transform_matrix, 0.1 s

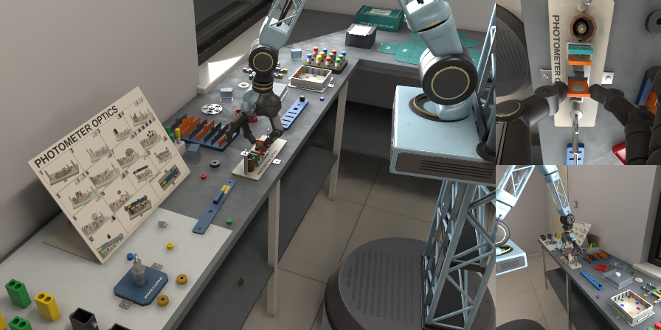R 557 41 75, 4 -1 -100, 98 -18 4, 24, tips 0 -25 175, 30 95 176, 0 23 177, -30 95 176. Base. Camera 255 1297 888, 22 -79 -58, -97 -25 -1
matrix: 0.177 0.983 0.040 0.557 0.984 -0.177 -0.011 0.041 -0.004 0.041 -0.999 0.075; gripper: 0.024; thumb: 0.000 -0.025 0.175; index: 0.030 0.095 0.176; middle: 0.000 0.023 0.177; ring: -0.030 0.095 0.176
base: 0.000 0.000 0.000

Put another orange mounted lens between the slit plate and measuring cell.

matrix: 0.169 0.985 0.036 0.557 0.985 -0.168 -0.030 0.041 -0.023 0.040 -0.999 0.074; gripper: 0.010; thumb: 0.000 -0.014 0.172; index: 0.030 0.094 0.176; middle: 0.000 0.007 0.172
base: 0.000 0.000 -0.001
